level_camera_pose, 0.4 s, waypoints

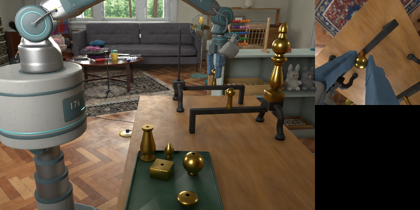R 263 297 1220, 0 100 0, 53 0 -85, 28. Base. Camera 439, 0 34 94, 100 0 0
R566574555500600500553500415028 B500500500

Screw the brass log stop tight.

R566574555500600500542500409000
